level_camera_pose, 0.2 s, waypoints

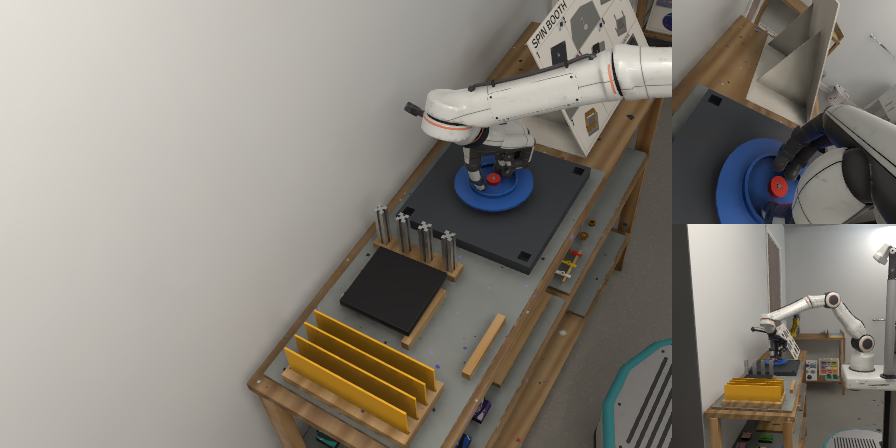R 163 1072 1057, 1 100 -1, 76 0 65, 40, tips 23 36 176, 33 98 178, 9 97 178, -14 57 88, -30 55 80. Base. Camera 1159, -11 74 67, 99 15 0
R541768514501600499576500565040t500500500i500500500m500500500r500500500l500500500 B500500500

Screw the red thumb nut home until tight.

R541768514501600499541501591032t499508499i500497499m500496499r500500503l500500504
